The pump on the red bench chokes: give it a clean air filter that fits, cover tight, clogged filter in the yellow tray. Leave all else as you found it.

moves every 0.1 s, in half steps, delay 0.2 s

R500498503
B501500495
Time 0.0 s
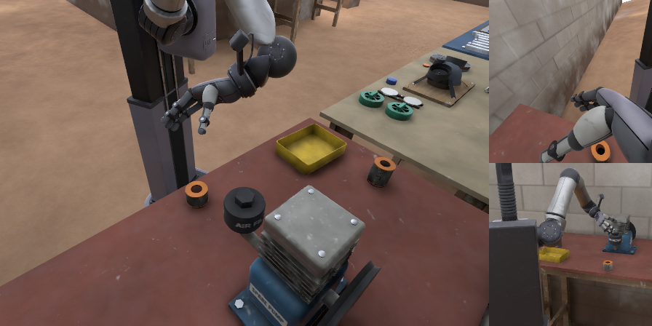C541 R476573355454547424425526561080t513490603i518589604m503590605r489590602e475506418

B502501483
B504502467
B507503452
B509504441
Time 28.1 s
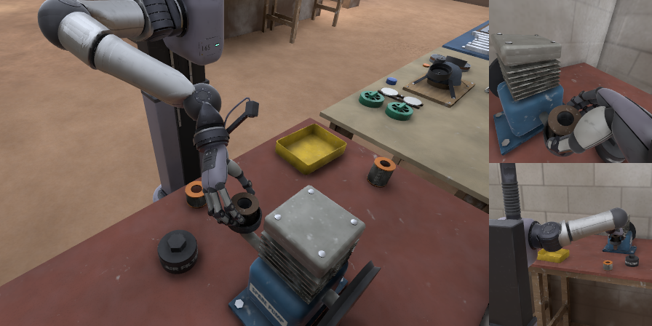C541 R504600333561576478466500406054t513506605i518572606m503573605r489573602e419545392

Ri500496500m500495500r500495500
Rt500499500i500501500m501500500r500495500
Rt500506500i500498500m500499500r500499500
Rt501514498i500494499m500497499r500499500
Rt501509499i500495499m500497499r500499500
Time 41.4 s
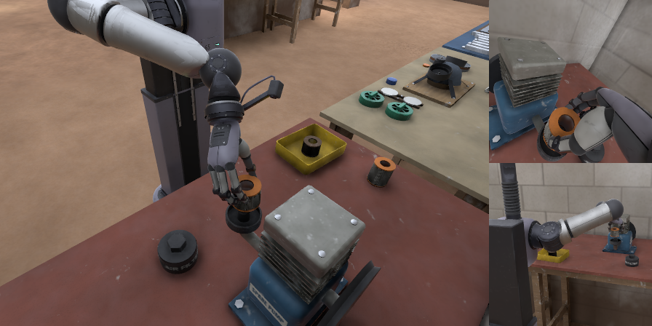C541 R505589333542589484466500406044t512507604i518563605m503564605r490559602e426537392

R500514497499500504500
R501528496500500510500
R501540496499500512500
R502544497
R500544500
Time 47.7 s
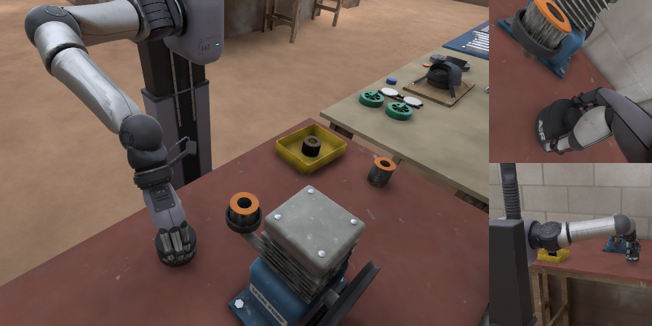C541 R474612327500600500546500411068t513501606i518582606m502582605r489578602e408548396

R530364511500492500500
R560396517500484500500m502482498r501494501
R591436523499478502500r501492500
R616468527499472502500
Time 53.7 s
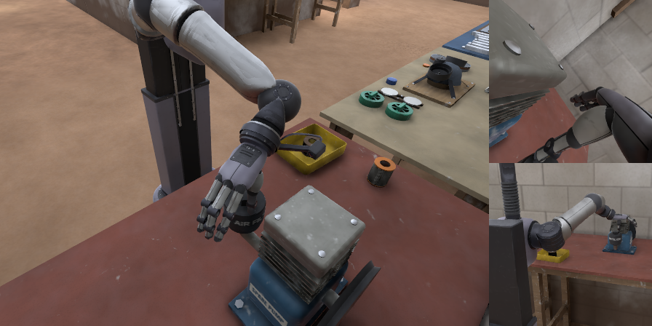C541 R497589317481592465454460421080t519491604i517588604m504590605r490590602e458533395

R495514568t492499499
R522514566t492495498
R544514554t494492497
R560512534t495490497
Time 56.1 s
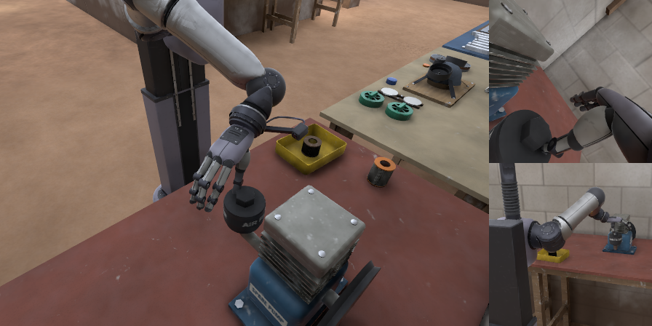C541 R497590330481591464454460421077t512500605i517588604m504590605r490590602e457528397

Rt499485495
R512512501t503486495
Rt506488496
Rt507488496
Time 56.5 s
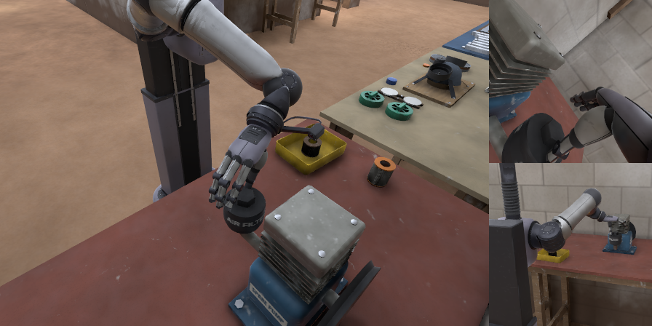C541 R503590330481592465454460421080t505493603i517588604m504590605r490590602e461530398

Rt507492497
Rt507493497
Rt507493498
Rt507493497
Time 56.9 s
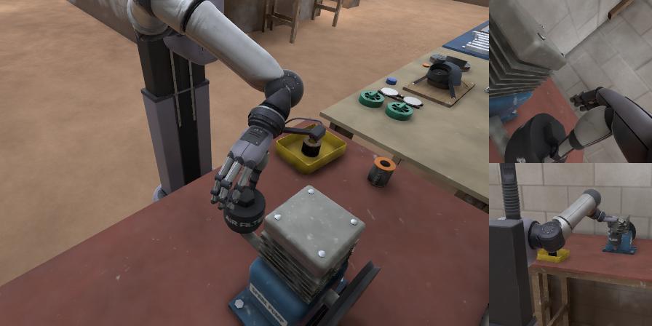C541 R503590330480591465454460421080t509487602i517588604m504590605r490590602e461530398

hold
R506510502t505493497
R512508494t504492497
R522508484
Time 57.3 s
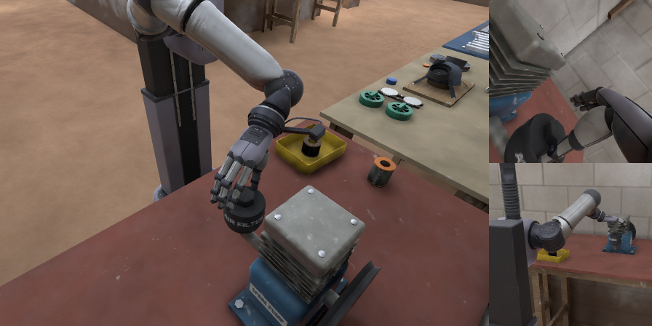C541 R503590330480591465454460421080t513487602i517588604m504590605r490590602e461530398

R527510465t503492496
R525510448
R511510437t504495498
R492508435t505498499
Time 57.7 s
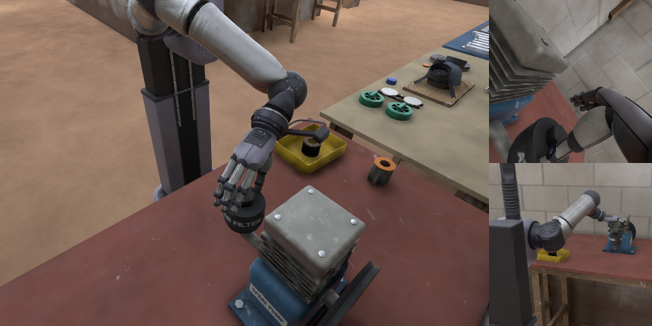C541 R505590327480592465454460421080t512483601i517588604m504590605r490590602e465533398

R468508444
R446508458t504505502
R430508479t501508505
R425508502t494510505
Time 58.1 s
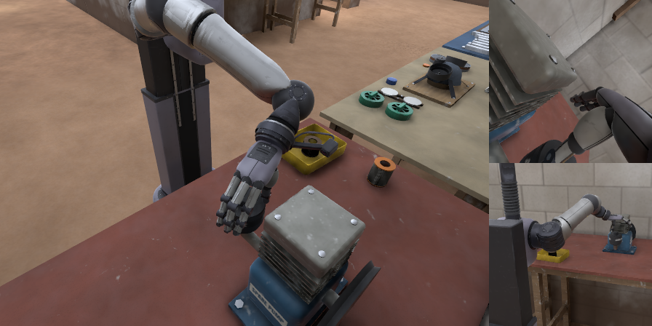C541 R505591318481592465454460420080t518474596i517588604m504590605r490590602e465537397

R429508529t488508505
R443510554t479505503
R469510572t476497500
R497510579t479490497
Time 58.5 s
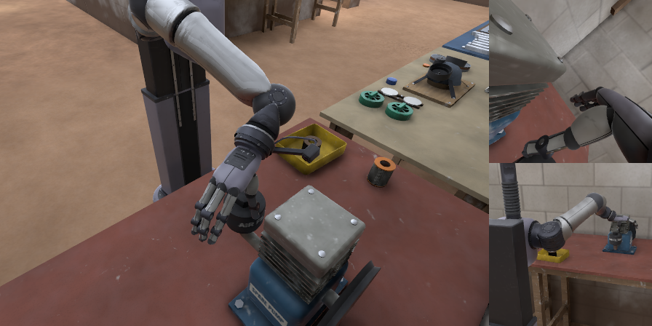C541 R494591317481592464452460422080t533494603i517588604m504590605r490590602e456532395

R530508572t485486496
R551508558t493485496
R565504533t501489497
R571504510t505494499
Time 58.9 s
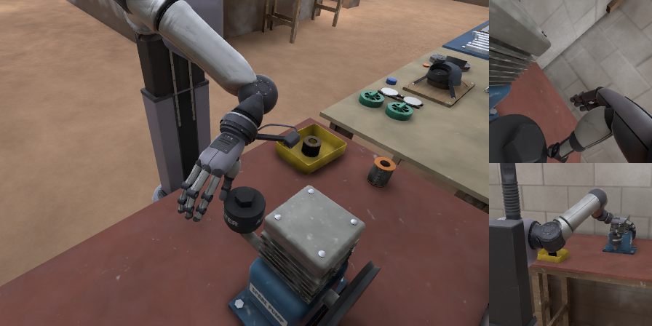C541 R493591328480591464454459421080t503494602i517588604m504590605r490590602e454528397

R567504486t509497501
R558504464t511501502
R539504444t513504503
R517506432t512505503
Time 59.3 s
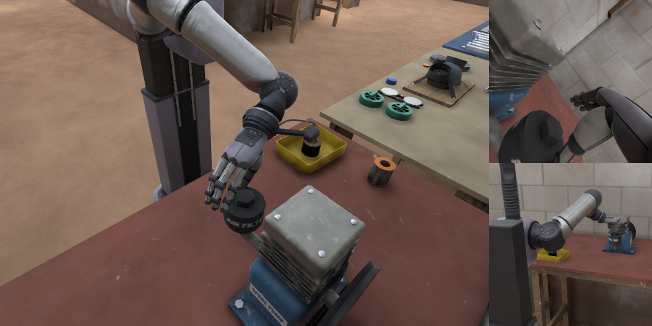C541 R503591330480591465455459421080t502486600i517588604m504590605r490590602e463531398

R489508430t509507504
R464510436t504509503
R450506453t499510503
R450498473t496510503
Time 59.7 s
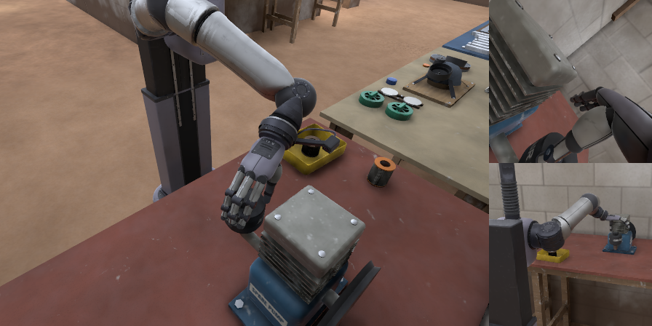C541 R507591320481592465454460421080t519486602i517588604m504590605r490590602e467538397

R462472490499498502500t493507502
R479448504503492500500t491504501
R499452524515476497500t492499500
R514472547532456492500t496494499
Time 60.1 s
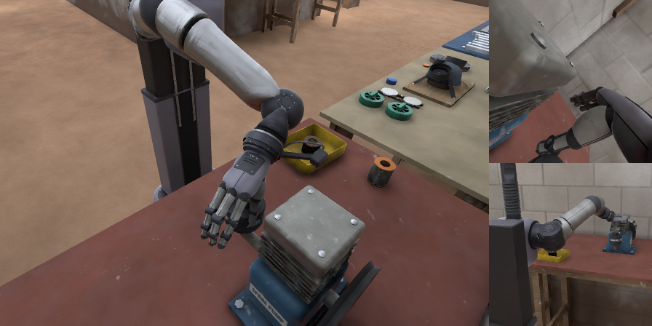C541 R499590315480591465454460421080t518496605i517588604m504590605r490590602e462536396

R526498571549434490500t499493498
R532514586557420486500
R530530582554426486500
R527542567543440488500
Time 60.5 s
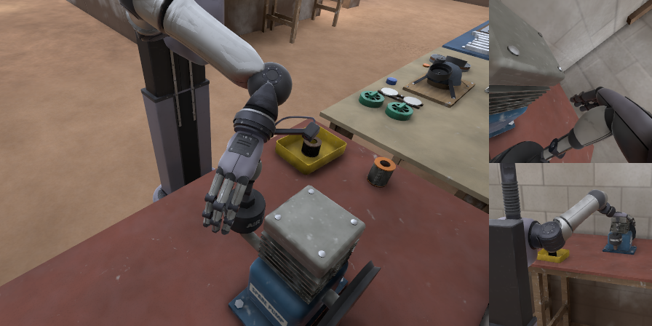C541 R502587322490597478474476406080t512491604i517588604m504590605r490590602e449529395

R518554542527462491500
R510560523
R504546511
R501528506
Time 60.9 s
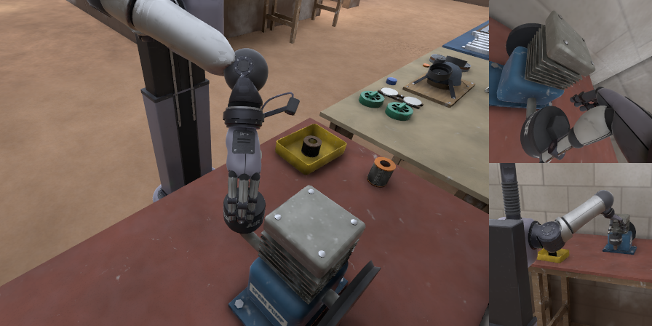C541 R506594332500600498504498400080t513490603i517588604m504590605r490590602e441531394

hold
hold
hold
hold
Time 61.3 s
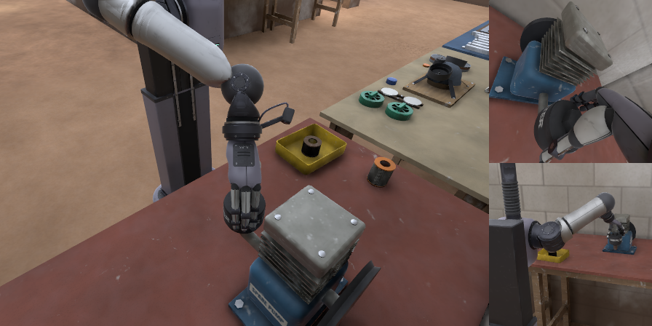C541 R506599333501600500506500400080t513490603i517588604m504590605r490590602e441532393

Rt500506501i500496501m500496500r500496500
Ri500495501m500495500r500495500
R500498503500502500500i500495500m500495500r500495500
R500498503t500503501i500503499m500495500r500495500
Rt500498500m500495500r500495500
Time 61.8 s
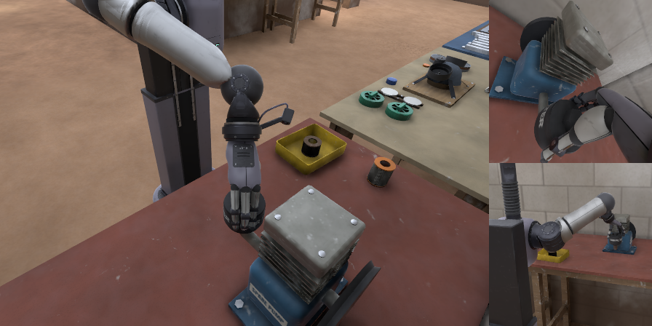C541 R506599333501600500505500400078t513494604i517583606m504586605r490586602e441532393

R500498503499502502500m500495500r500495500
Rt500498500m500499500r500498500
R500498503500504500500t500516503i500493502m500495500r500499500
R500498503500516500500t501535502i500482503m500490500e508504499
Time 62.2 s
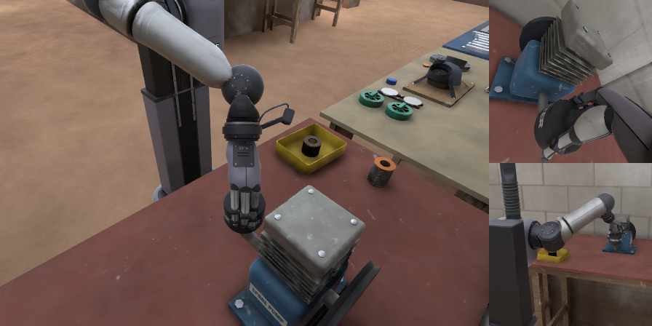C541 R506599333500600500504500400078t513493604i517585606m504582605r490580602e442532393

R500498503500530500500t502548496i499475502m500485499
R500498500500548500500i499476501m500484499
R498498499500560500500t503544495i498475501m500482499r500492500
R498498499500570500500
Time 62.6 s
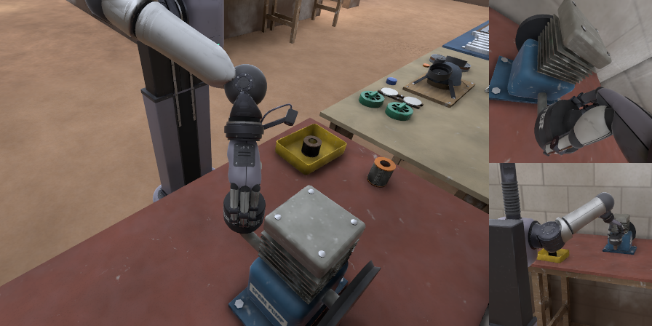C541 R506599333500600500495500400068t512500606i518581607m504582605r490580602e444532393

R497498500500572500500
R497498500500566500500t505544495r501492500
R498498503500554500500
hold
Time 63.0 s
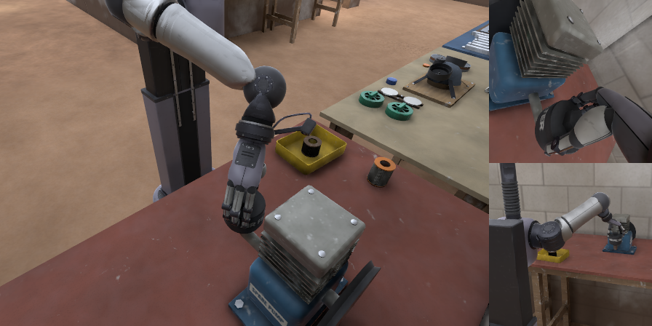C541 R506599332501600500461500408068t511500606i519579607m504581605r489579602e454534394

R496498505500520500500t512544495i497478500r499491501
R493498505t516544495
Rt519544495m497481498r499491501
hold
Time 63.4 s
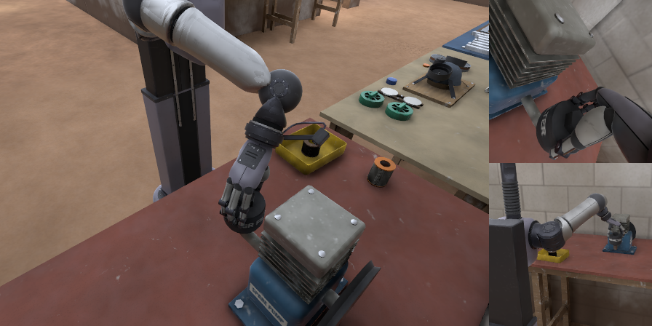C541 R507599332501600500446500416067t503500605i520578607m506582605r491580602e458535395

Rt521545495i495479500m496481498
Rt516534499i497484501m498486499r499494501
R495498506500504500500t505511502i498495501m499495500r500498500
R495498506500502500500t498500500i500501500m500501500r500501500
R495496503500500500500t498498499i500501500m500502500r500502500
R496488505t498498499i500502499m500503500r500504500
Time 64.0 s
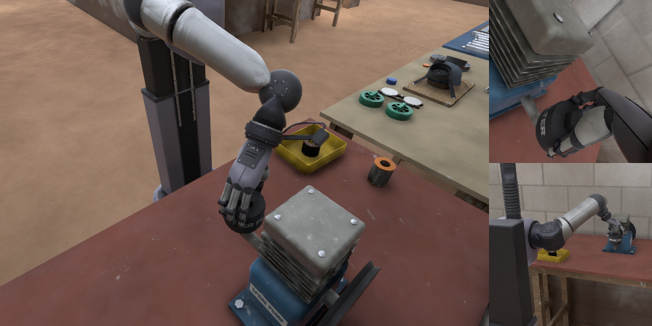C541 R506599332501600500447500415069t506499605i521579607m507582605r490580602e457535395

R498464503t499498499m500504500r500504500
R496436505i499501500r500503500
R489408511497494490500t500499500m500503500r500503500
R474390520492486478500t504497500i498504499m498503500r500505500
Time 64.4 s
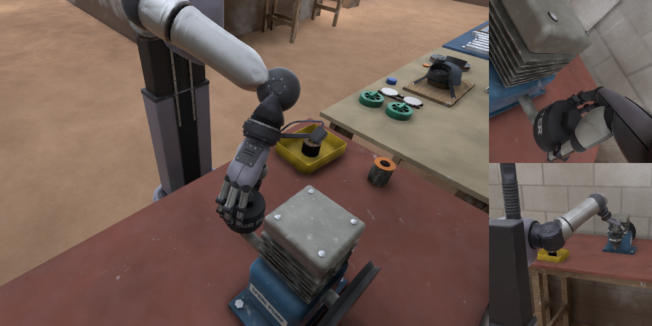C541 R506596332501600500447500415075t505496604i521581606m507586605r490584602e456533395

R453392531486476463500t506496500i498505499m497502500
R436404544481468450500t506496499i498505498
R427416552479462443500t504497499m498501500
R427424557480460438500i499503499
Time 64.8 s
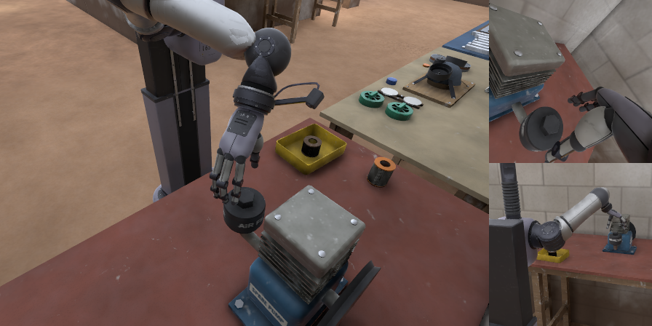C541 R501581334513599495453502411080t509492604i519586606m505589605r490589602e437525397

R430430560478458437500t502498500e293620531
R437434558480460438500e326664531
R449446546481466450500e375660530
R458458531486476463500e422626525
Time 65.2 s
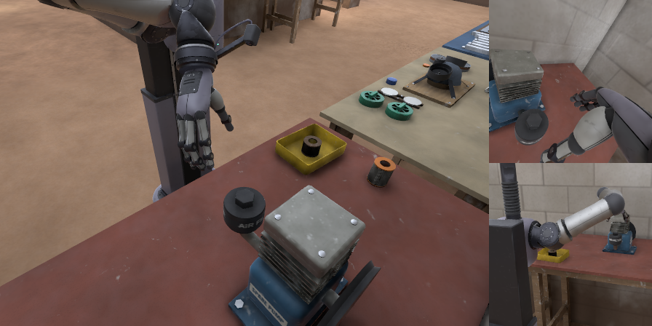C541 R490568342545589491474503403080t512489603i518589604m504590605r490590602e404538401

R475474519492486478500
hold
hold
hold
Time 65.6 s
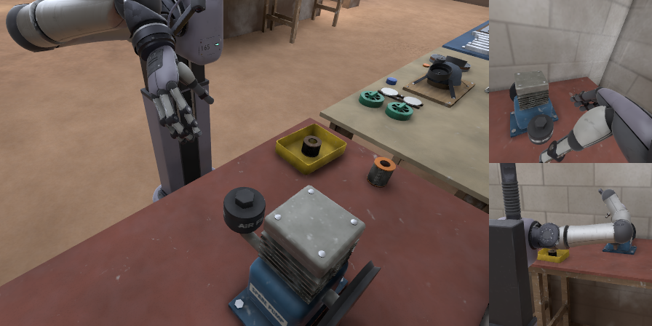C541 R485562347563577492488500401080t513489603i518589604m504590605r490590602e394553404

hold
hold
hold
hold
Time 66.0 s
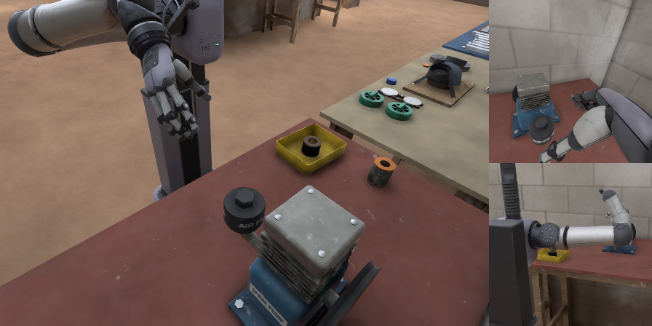C541 R484561347564576492488500401080t513489603i518589604m504590605r490590602e394554404

hold
hold
hold
hold
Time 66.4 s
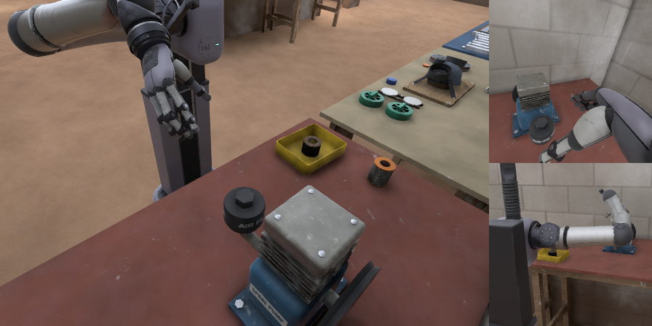C541 R484561347564576492488500401080t513489603i518589604m504590605r490590602e394554404

hold
hold
hold
hold
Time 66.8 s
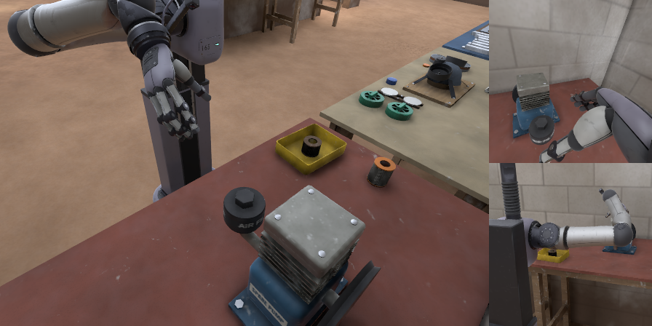C541 R484561347564576492488500401080t513489603i518589604m504590605r490590602e394554404

done
